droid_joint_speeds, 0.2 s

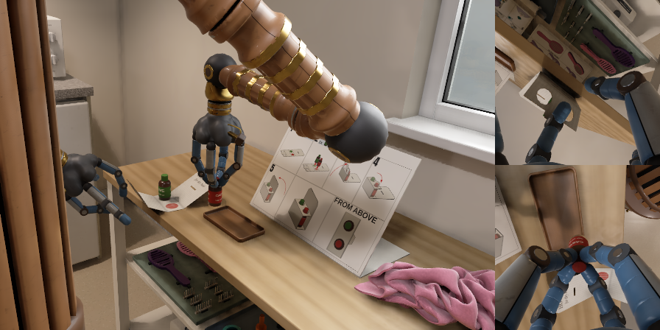R joints 67 52 -105 122 50 -99 -33, 505 -217 129, 0 0 -100, 0 100 0, 14, tips 0 -14 179, 18 0 179, 0 20 179, -16 0 179. L joints -21 -29 6 124 27 -56 -35, 456 57 41, 50 -50 -71, -51 49 -71, 35, tips 0 28 179, 146 0 157, 0 -27 179, -146 0 157. Torso joints 442. Base. Camera -530 -529 603, 91 20 -37, 24 -97 6

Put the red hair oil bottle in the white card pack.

[-0.64, -0.15, 0.28, -0.22, -0.05, -0.12, 0.29, 1.00, 0.000, 0.000, 0.000, 0.000, 0.000, 0.000, 0.000, 0.000, 0.000, 0.000, 0.000, 0.000, 0.00, -0.01, -0.01, 0.01, -0.01, 0.00, 0.00, 0.82, 0.000, 0.000, 0.000, 0.000, 0.000, 0.000, 0.000, 0.000, 0.000, 0.000, 0.000, 0.000, 0.000, 0.000, 0.000, 0.00]
